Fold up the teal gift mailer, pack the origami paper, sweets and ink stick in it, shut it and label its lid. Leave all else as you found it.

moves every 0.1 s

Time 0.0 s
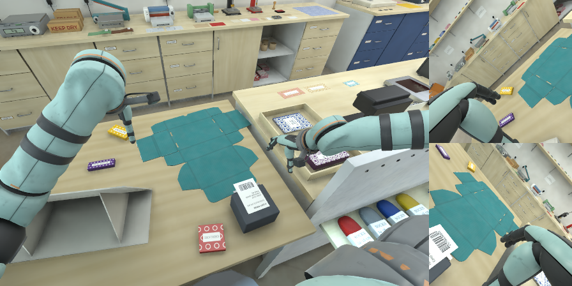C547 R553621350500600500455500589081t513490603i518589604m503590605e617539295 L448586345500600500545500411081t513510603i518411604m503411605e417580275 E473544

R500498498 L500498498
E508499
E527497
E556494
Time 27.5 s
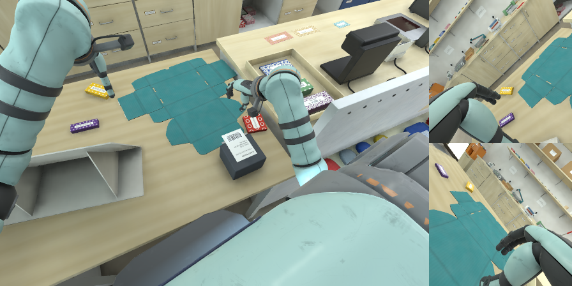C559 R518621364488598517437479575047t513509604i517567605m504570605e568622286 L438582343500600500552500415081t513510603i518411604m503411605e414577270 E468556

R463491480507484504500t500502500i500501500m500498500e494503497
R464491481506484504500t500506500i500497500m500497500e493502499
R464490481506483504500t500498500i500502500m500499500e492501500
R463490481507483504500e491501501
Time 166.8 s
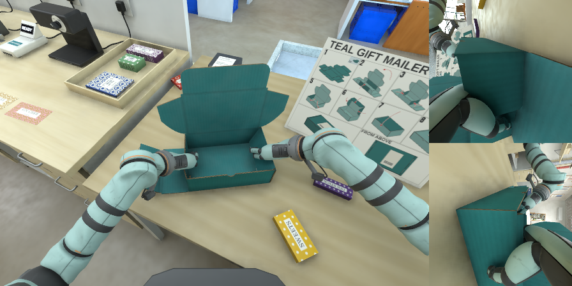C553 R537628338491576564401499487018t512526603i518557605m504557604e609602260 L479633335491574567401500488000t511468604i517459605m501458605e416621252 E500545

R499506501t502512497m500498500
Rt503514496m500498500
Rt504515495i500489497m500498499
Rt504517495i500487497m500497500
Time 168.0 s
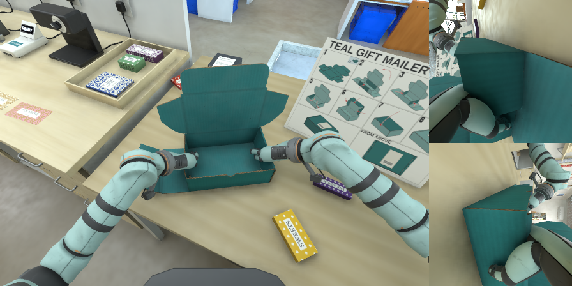C553 R537630339492576565401499488009t511529603i518550604m504550603e608603260 L479633336492574567401500488000t511468604i517459605m501458605e416621252 E500545

R499511500499500499500t503507498i500497499m500503501
Rt503506498i500499500
R500509501t502506499m500502501
Rt503505499
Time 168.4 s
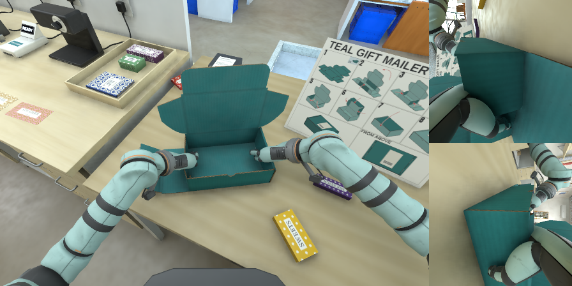C553 R537631339494578563401501489012t511527604i517549604m504553604e608603261 L479633336491574567401500488000t511468604i517459605m501457605e416621252 E500545

Ri500501500m500501501
R500507501t503508498i500499500
R500503501t503517494i500492498m500496499
R500500501t505527488i499485494m500493497
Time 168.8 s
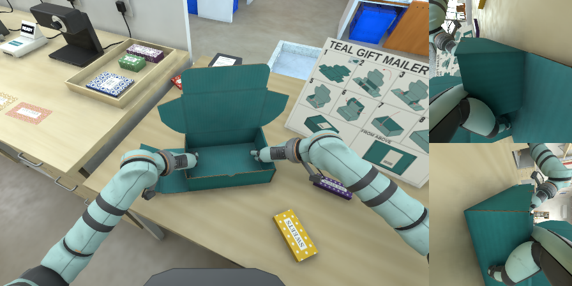C553 R537631339494578562401501489011t511527604i517549604m504554605e608602261 L479633336491574567401500488000t511468604i517459605m501457605e416621252 E500545

R500499501t505528487i499485493m500492497
Rt504529486i499487494m500493498
Ri500486494m500496499
hold
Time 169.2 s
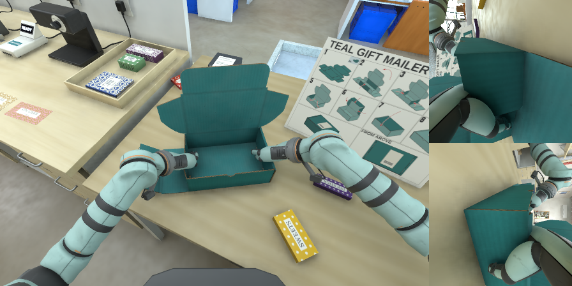C553 R537631338494577563401501489004t512530604i514545603m503547603e608602260 L479633335491574567401500488000t511468604i517459605m501458605e416621252 E500545

hold
R499502500t503526488i503488494m500498499
R499504500t502519492i503492497m500501500
R499507500t501515495i502495498m500502501
R499510500t500512496i500498499m500503501
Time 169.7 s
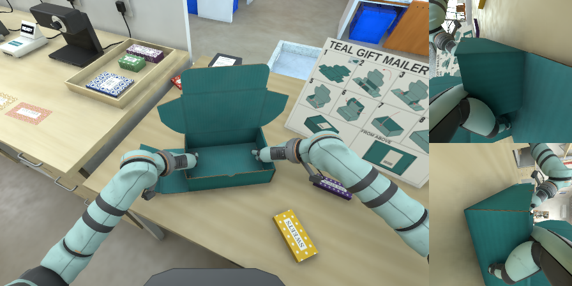C553 R537631339494577563401501490005t512529604i517545604m503548603e608603260 L479633336491574567401500488000t511468604i517459605m501457605e416621252 E500545

R499512500t502510497m500503501
R500514501t502509497i500499500
R500514501t503508498i501500500m500502501
R500514501t503508498i500501500
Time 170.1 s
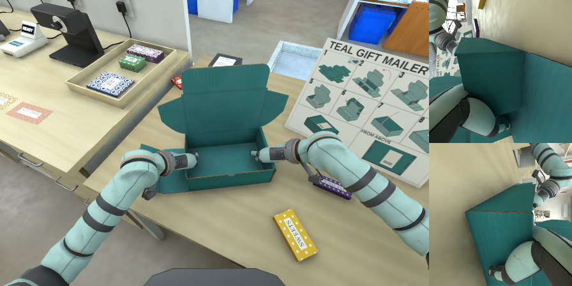C553 R537632339495578562401501490009t510527604i518546604m503551604e608603261 L479633336491574567401500488000t511468604i517459605m501457605e417621253 E500545

Rt503507498i500501500
Rm500501500
hold
Rm500501500
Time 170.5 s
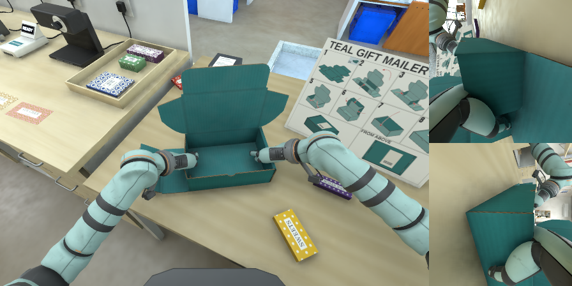C553 R537632339495579561401501490010t510526604i517547604m503552604e608603261 L479633336491574567401500488000t511468604i517459605m501457605e417621252 E500545

R501510502
R501506502t504513496i500497499m500498499e497508492
R501502502t504517495i500494498m500497499
R500501501
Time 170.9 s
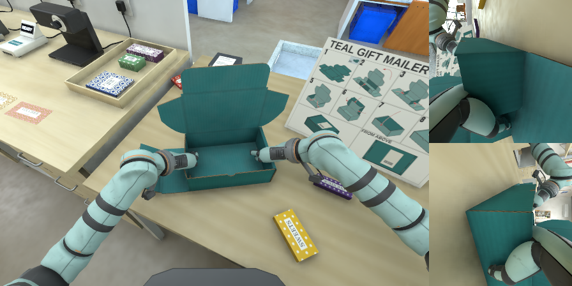C553 R537632339495578562401502490007t512528604i518546604m503550604e608603261 L479633336491574567401500488000t511468604i517459605m501458605e417621252 E500545

hold
hold
Lt505475488i499515492m503509495
Lt502490497i500506498m501503499
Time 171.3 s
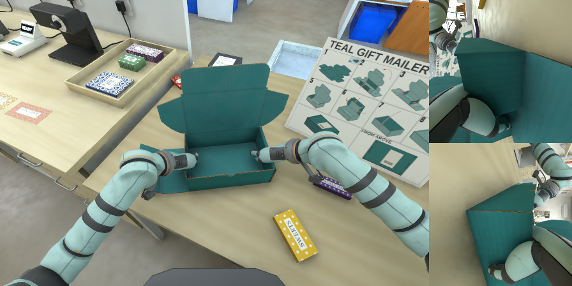C553 R537632339495577563401502490007t512528604i518545604m503549603e608603260 L479633336491574567401500488000t511468604i517458605m503457605e416621252 E500545

Lt500501500i500499500m499500500
Lt500501500i500499500m498499500
Lt500501500i500498500m499498500
Lt500501500i500497500m499497500
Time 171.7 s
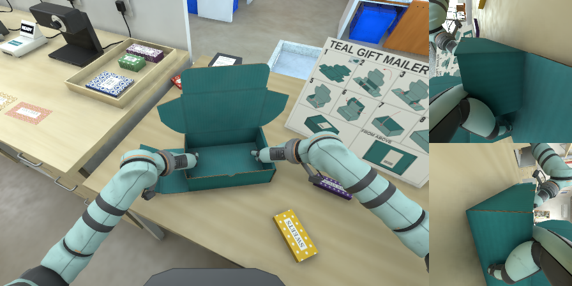C553 R537632339495577563401502490007t512528604i518545604m503549603e607603260 L479633335491574566401500488002t510471605i517456605m501456605e416621252 E500545

Rt501516494 Lt501504500i500494500m499494500
Lt502508499i500490500m500490499
Lt502509500m501492500
Lt502507499m502495500
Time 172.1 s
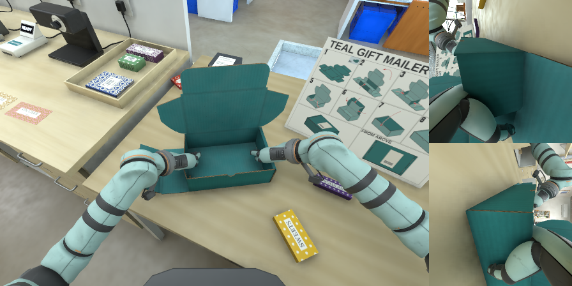C553 R537632338495577563401502490007t512528604i518546604m503549603e607603260 L479633335491574566401499488018t512478604i518447605m501447605e416621252 E500545

L499502500t502505500m502498501
L499492500t501500500i500499500
L499479500t500498500i500498500m501499500
Ri499493497m500498500 L500463499t499496501m501499500
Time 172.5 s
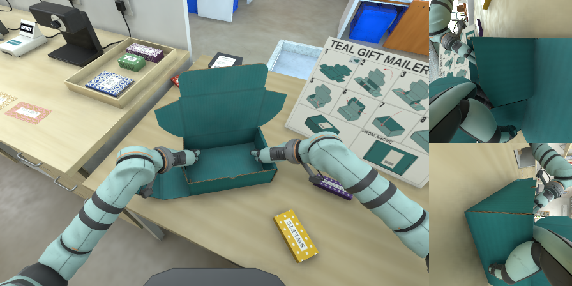C553 R537632338494577563401501489006t511530604i518547604m503549603e608603259 L479627335491573567401500488021t513479604i518445605m503445605e416620253 E500545

Rt502514495 L499454498501501499500e499491519
Ri499492497 L493463496495502496500
L486476493489503493500t500499500
L481483492486504491500
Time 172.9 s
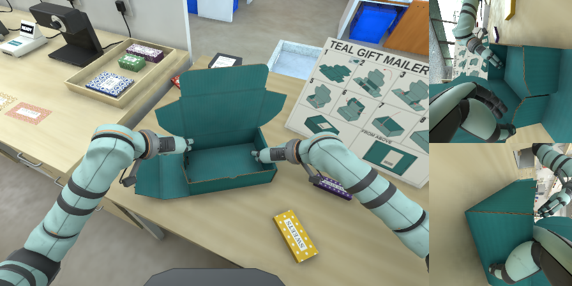C553 R537632338493577563401501489005t511530604i517546604m503548604e608603259 L474613333499580560401506491019t513477605i518444605m504445605e411615260 E500545

L480485492485505491500
L480486492485505491500
L479487492485504490500e479485502
L471491494485503489500e479488494
